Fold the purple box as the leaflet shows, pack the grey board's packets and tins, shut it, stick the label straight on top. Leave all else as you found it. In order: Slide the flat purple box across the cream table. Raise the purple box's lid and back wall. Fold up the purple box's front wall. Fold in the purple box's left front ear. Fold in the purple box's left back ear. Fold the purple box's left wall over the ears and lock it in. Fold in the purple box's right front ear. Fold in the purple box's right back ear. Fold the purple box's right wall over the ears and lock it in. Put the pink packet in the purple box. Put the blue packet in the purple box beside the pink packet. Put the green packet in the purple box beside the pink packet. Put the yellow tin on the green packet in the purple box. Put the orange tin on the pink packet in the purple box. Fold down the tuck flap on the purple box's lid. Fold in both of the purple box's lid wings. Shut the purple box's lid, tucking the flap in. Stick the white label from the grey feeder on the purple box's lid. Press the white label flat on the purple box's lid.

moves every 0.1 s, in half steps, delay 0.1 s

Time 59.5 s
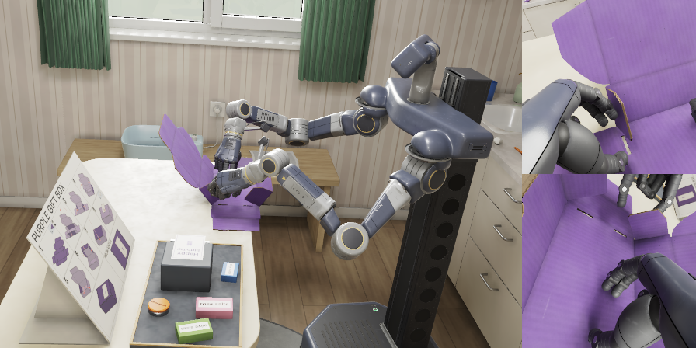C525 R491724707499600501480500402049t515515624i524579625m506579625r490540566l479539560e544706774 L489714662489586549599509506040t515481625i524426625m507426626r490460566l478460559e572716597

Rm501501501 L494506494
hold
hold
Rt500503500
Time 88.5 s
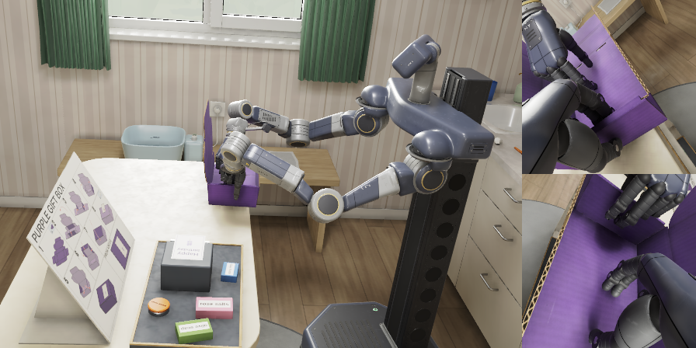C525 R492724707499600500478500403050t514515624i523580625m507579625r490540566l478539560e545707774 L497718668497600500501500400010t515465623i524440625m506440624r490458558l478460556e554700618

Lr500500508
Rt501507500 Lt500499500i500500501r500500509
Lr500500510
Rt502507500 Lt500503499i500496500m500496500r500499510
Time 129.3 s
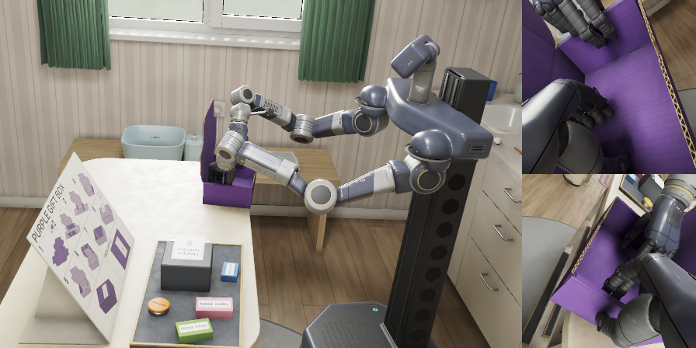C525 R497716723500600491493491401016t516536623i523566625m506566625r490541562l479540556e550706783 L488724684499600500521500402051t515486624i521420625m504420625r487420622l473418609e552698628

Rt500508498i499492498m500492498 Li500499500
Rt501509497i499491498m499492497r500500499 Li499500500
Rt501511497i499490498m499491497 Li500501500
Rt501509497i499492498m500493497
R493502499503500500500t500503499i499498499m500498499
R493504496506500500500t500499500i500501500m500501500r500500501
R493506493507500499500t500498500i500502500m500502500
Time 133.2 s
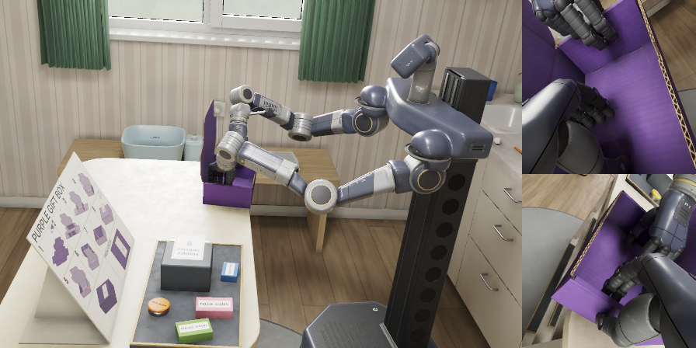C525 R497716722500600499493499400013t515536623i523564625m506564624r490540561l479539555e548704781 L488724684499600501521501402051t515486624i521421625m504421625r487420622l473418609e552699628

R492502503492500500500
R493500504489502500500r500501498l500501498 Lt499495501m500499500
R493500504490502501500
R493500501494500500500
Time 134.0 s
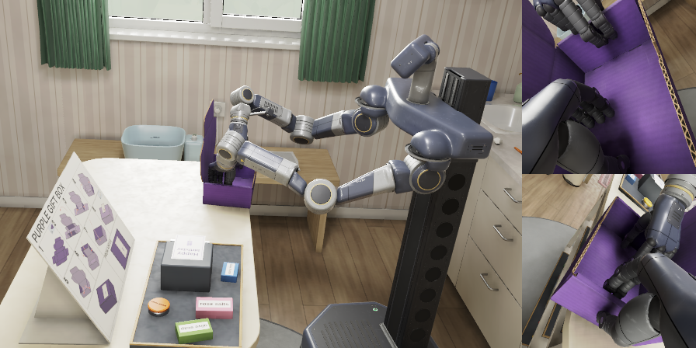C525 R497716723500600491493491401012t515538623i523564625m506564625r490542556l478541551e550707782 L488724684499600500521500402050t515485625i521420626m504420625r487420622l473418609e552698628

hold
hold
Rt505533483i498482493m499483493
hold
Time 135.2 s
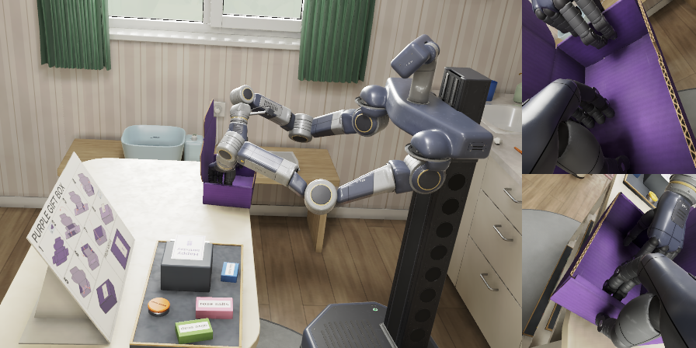C525 R497716722500600497493497400014t515534623i523563624m506563623r490542556l478542551e548704781 L488724684499600500521501402051t515486624i521421625m504421625r487420622l473418609e552699628

R494506497501500499500i500498501m501498501
R493506501i500494500m500495500e516496521 Lt499495500
Ri500494500m500495500 Li500501500
R494504503i500494500m500495500 Lm500501500
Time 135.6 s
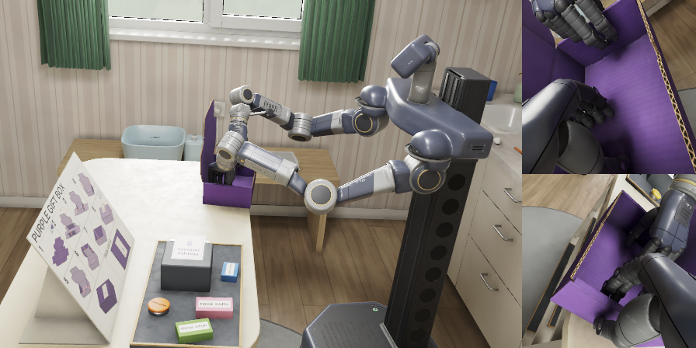C525 R497716722500600499493499400017t515530625i524561626m507562625r490540566l479539560e548703782 L488724684499600500521500402051t515486624i521420625m504420625r487420622l473418609e552698628

R494504503i500494500m500495500
R493502501497500500500i500494500m500495500
R493502501492500500500t500503499i500497499m500499499 Lm500501501
R494502506489500500500t501514496i498493497m499494497r500500499l500501499
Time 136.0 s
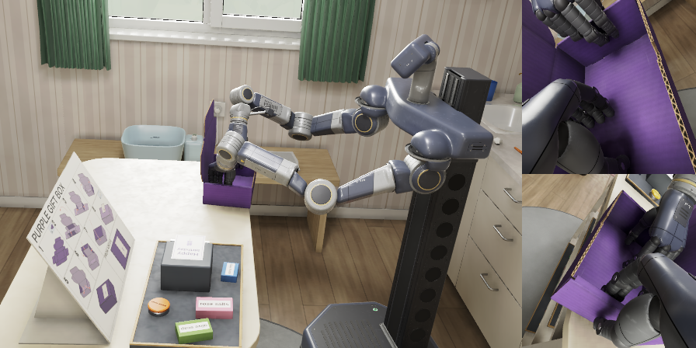C525 R497716722500600499493499400011t515530625i524556627m507556626r490540566l479539560e548703782 L488724684499600500521500402051t515486624i521420625m504420625r487420622l473418609e552698628

R493500507489500500500t503527490i496487493m499488493r500500497l501500497
Rt505535482i495480489m498482489l501500497
R493500501497500500500i495479489m498482489r500500497l501500497
Rt504533483i495478490m497481489r500500497l500500497 Li500501500l499500499
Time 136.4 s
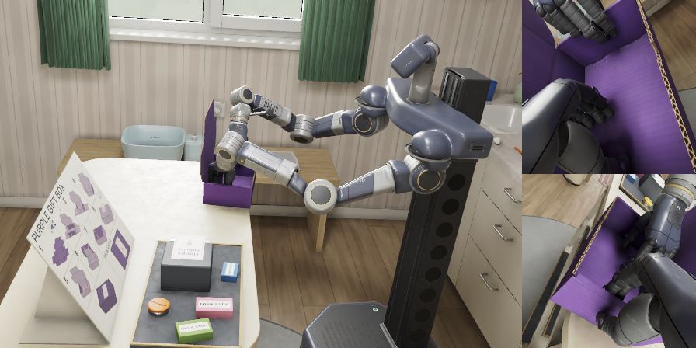C525 R497716723500600492493492401004t515537623i523555626m507556625r490540564l479539558e550706782 L488724684499600500521500402051t515486624i521420625m504420625r487420622l473418609e552699628

Rr500500497
Rr500500497l500500498 Li500502500
Rr500501497l500501498 Ll499500500
Rt503529486i493482492m498484491r500500498
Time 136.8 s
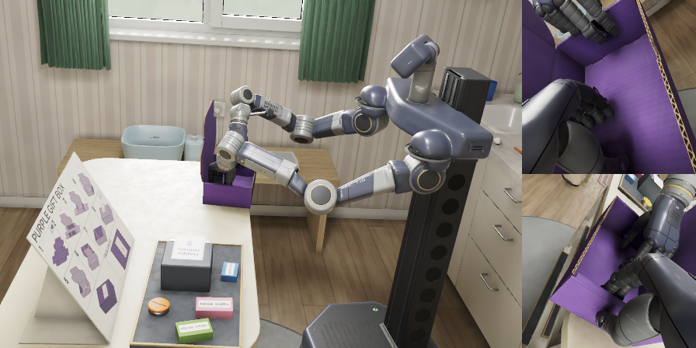C525 R497716722499600491493491401003t516537623i526555626m507555625r490540560l479539554e550706782 L488724684499600500521500402050t515486624i521420625m504420625r487420622l473419609e552699628

R496500501504500499500t501513496i497492497m499493497r500500501l501500500
R494500503510500499500t500499500i500501500m502500500l500499501
R494500503511500497500t501498500i501502500m504501500
R494502503510498499500t500497499i500502499m501502499 Lt498495500
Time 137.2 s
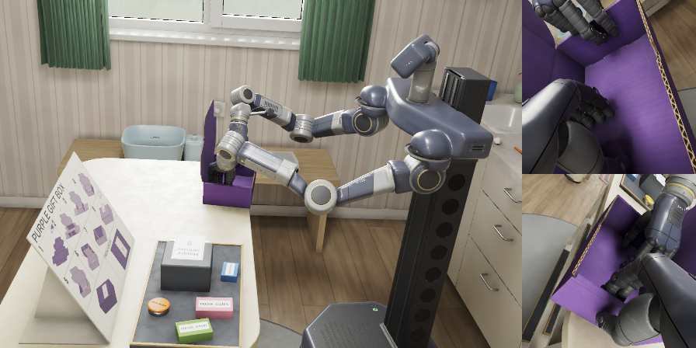C525 R497716723499600494493494400005t516536623i526556626m506557626r490540560l479539554e550705782 L488724684499600500521501402050t515486624i521421625m504420625r487420622l473419609e552699628

R494508503507498499500t500496500i500502499m500502499
R493516501t500498500 Ll499499501
R494520500
R493520499t500501500m500500499 Lm501501500
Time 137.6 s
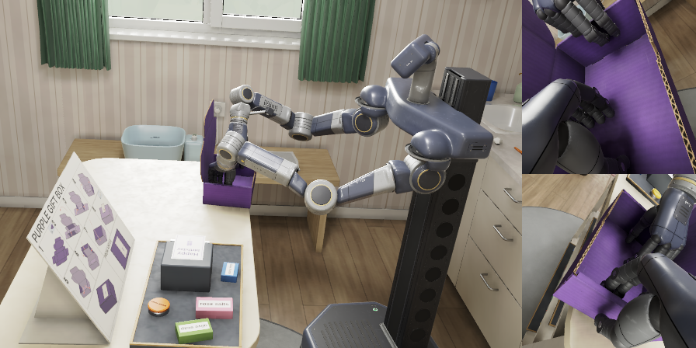C525 R497717723500600499493499400013t516533623i527561626m507561625r490540560l478539554e549704782 L488724684499600500521500402050t515486624i521421625m504421625r487420622l473419609e552699628

R493526501501500499500
R493530501
R494530503
R494528503r500499503 Lm500501500
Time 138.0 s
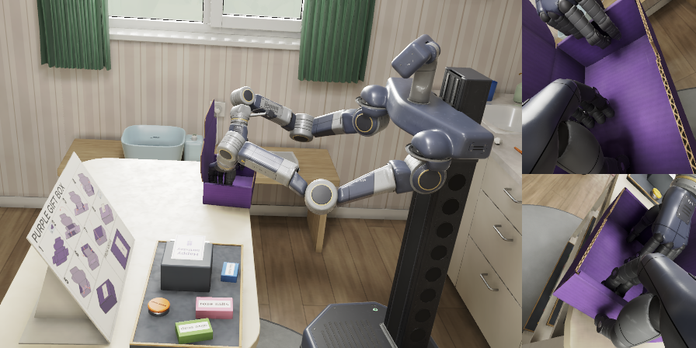C525 R497718723498600499493499400012t516533623i527560626m507561625r490541558l478539554e549705782 L488724684499600500521500402050t515485624i521421625m504421625r487420622l472418610e552698628

hold
Rr500499504 Li500502500
Li500502501
R494520503r500499505 L490524496t499496501
R494512503 L490512496m499500500
R494504503r500499506 L489500497i500502500
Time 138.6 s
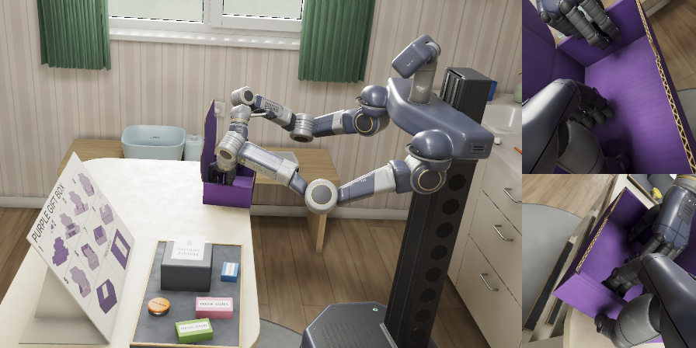C525 R497718723498600499493499400012t516534623i527560626m507561625r490540558l478539554e549705782 L488724684499600500521501402049t514484625i521420626m504421625r487420622l472418610e552698628

R494498503t499498502i497496500m499499501r499500510l501500506 L489486497t500498500m500499500
R496498501t499501502i497498500m499496501r499501506 L490452499t500501499l500500499
Rm499500500r500501503 L493416499t501503499i500499499
Rt500506500 L496402493504498501500t501504499
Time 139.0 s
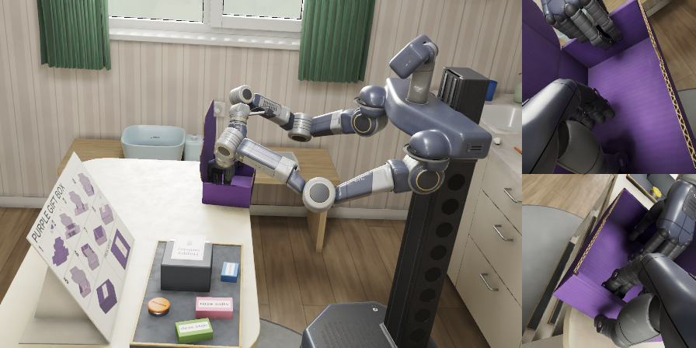C525 R496717723500600500493500400013t515532625i525560626m507560626r490539566l479539559e549704782 L487719683500600500521500402046t514482625i521422626m504421625r487420622l472419609e551696628

Rt500507499 L500404483508494503500i500499500
L506414469514486503500e507496451
Rt501508497i499494498m500496499r500500499l500500499 L510426456521482504500
R489502497500498500500t502517493i498489496m500491497r500500497l500500498 L514442449524480507500
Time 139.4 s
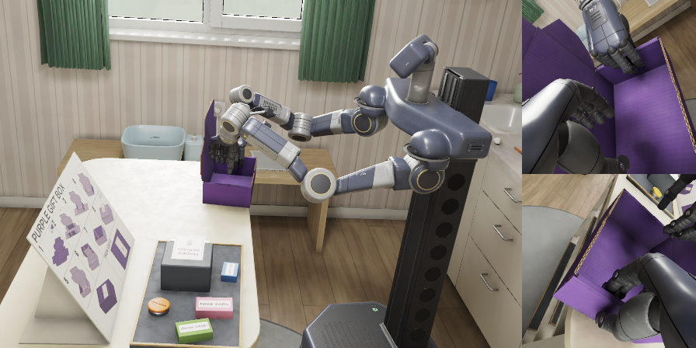C525 R497717724500600500493500400009t515537625i524559626m506561625r490540566l479539560e549704782 L488699681498600504525505403050t515486624i521421625m504421625r487420622l472418609e550688624

R480502503500496500500t503526488i497484494m499488495l500500497 L514452449524478507500
R467502510500492500500t503526488m499489495r500500497 L508472466518484504500
R455502514500490500500i497485494r500500497l501501497e493476504
R448502516500488500500r500500497e489468503
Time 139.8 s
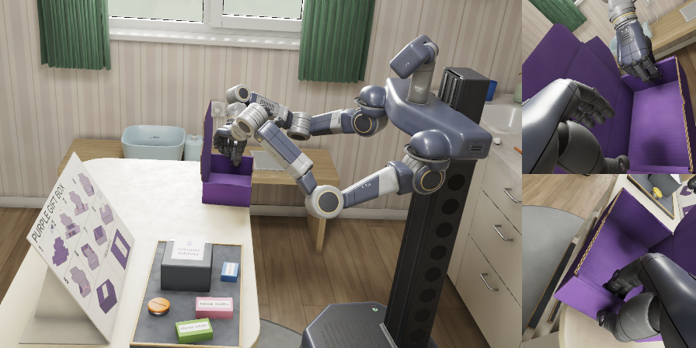C525 R493717725500600500496500400004t515539624i524558625m506558624r490540563l479539557e547702781 L492686671490597522540524411050t515486624i521421626m504421625r487420622l472418609e554695614

R449504514500488500500r500500497l501501498
R458504511500490500500r500500497l500500498
R470502507500494500500t504522490i498488495m499490495l500500498
R482502501t502510497i499495498m500496498r499500500l501500500
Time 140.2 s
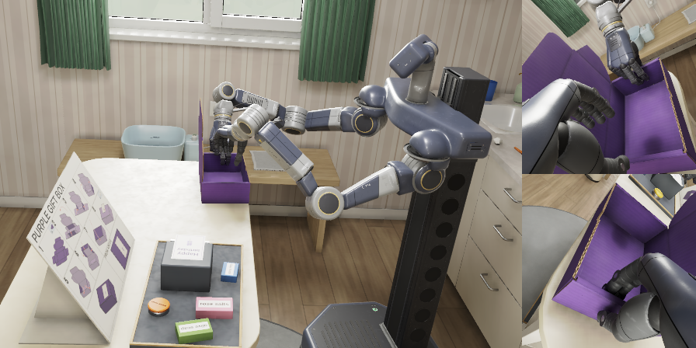C525 R485717728500600499504499400004t514539624i523557625m506559625r490540560l479540554e541695777 L492686671490597522540524412050t515486624i521421626m504421625r487420622l472418609e554695614

Rt500499500i500501500m500501500r500500502l500500501
R493502499t500498500i500502500m500502500
R494502500500498500500t500497500i500503500m500503500l500500501 L494502497
Rt501497500i500504500m500503500
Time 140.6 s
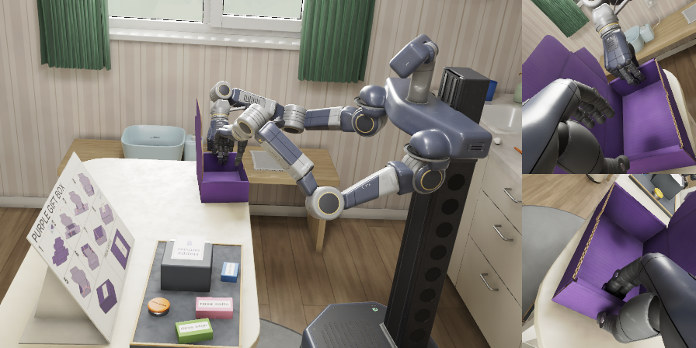C525 R482716729500600499506499400008t513537624i523559625m506561625r491540560l479540554e540694776 L492686671490597522540524411050t515486624i521421626m504421625r487420622l472418609e554695614

R494502497500500500500t501489500i500510500m500510500r500500502l500500502
Rt501488500i500510500l500499503
Rt501490500r500500502l500499504
Rr500500502
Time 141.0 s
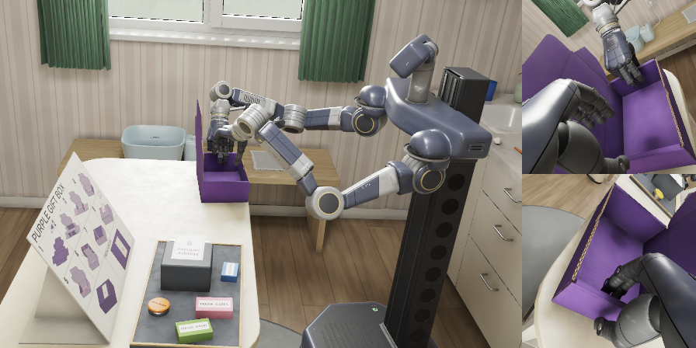C525 R482716729500600499507499400027t514527624i523568625m506570625r491540562l479540556e540694776 L492686671490597522540524411050t515486624i521421626m504421625r487420622l472418609e554695614

Rr500500502
Rr499500502
hold
Rr500500501
hold
R497470503500502500500
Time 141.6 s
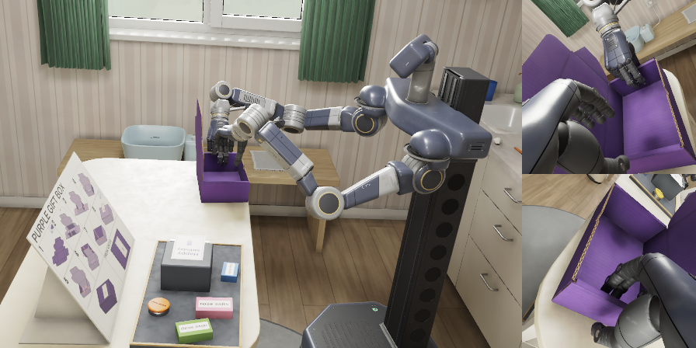C525 R482716729500600499506499400034t515522624i523571625m506571625r490540565l479539559e540694776 L492686671490597522540524411050t515486624i521421626m504421625r487420622l472418609e554695614

R501432507497504500500
R517422525493512501500
R534436545487520501500
R544454558483526503500e571526579
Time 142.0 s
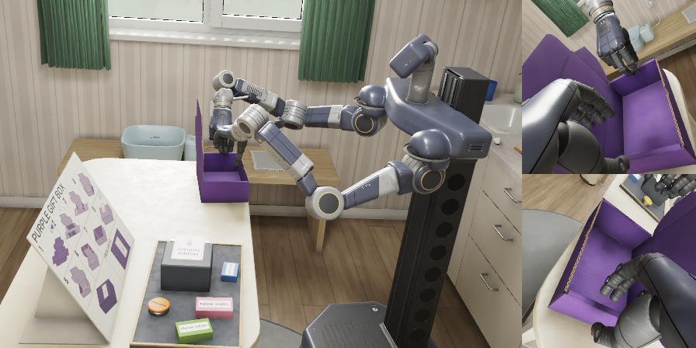C525 R484705732499600497502497400034t515522624i523571625m506572625r490540565l479539559e541691778 L492686671490597522540524411050t515486624i521421626m504421625r487420622l472418609e554695614

R545470559483528503500e579532576
R547476558483528503500
R547476558483528503500
R548476559482528501500
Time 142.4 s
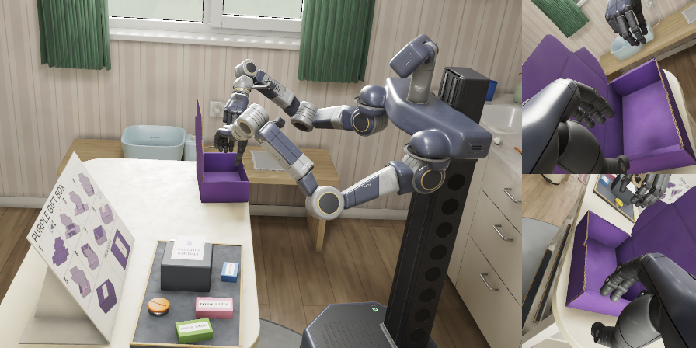C525 R494697743495599486484486402034t515522624i523571625m506572625r490540565l479539559e554697791 L492686671490597522540524411050t515486624i521421626m504421625r487420622l472418609e554695614

R548476559482528501500
R548478559483528503500
R547478558483526503500e581526530
R531486537487518501500
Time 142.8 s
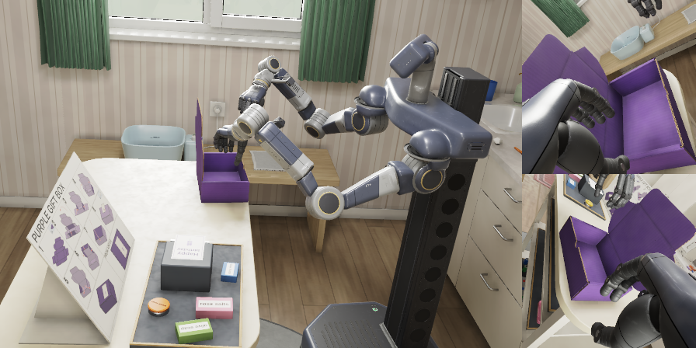C525 R507690758487596474461470413034t515522624i523571625m506572625r490540565l479539559e569705798 L492686671490597522540524411050t515486624i521421626m504421625r487420622l472418609e554695614

R508496511
hold
hold
hold
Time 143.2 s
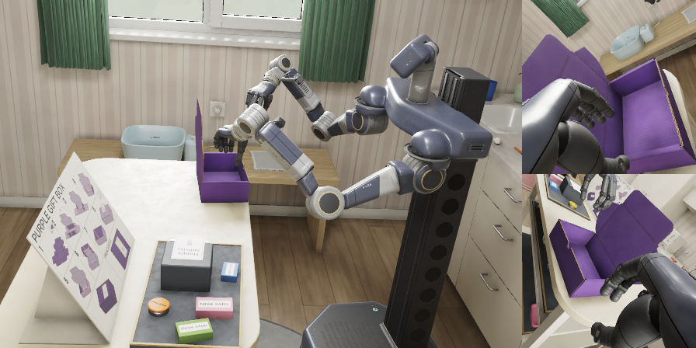C525 R511688762484594469455465418034t515522624i523571625m506571625r490540565l479539559e574707800 L492686671490597522540524411050t515486624i521421626m504421625r487420622l472418609e554695614

hold
L496500499
R497500500 L494500497
hold
